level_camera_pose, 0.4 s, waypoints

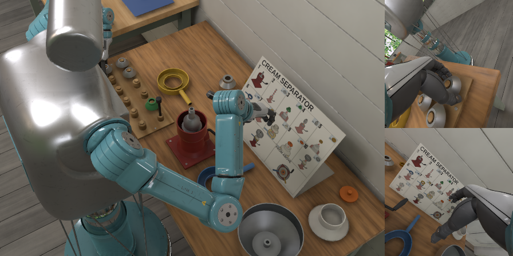R 170 1043 792, 0 100 0, 86 0 51, 96, tips 15 -12 123, 21 106 124, 4 106 125. L -388 1311 1320, 0 100 -2, 0 2 100, 54, tips 15 -11 125, 21 -79 125, 4 -80 125. Base. Camera 1333, -1 80 61, 100 1 0
R542761448500600500586500551096t500500500i500500500m500500500 L403828580500600498500502600054t500500500i500500500m500500500 B500500500

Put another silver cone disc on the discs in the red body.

L406816576500600498500502600038t500496500i500503500m500501500
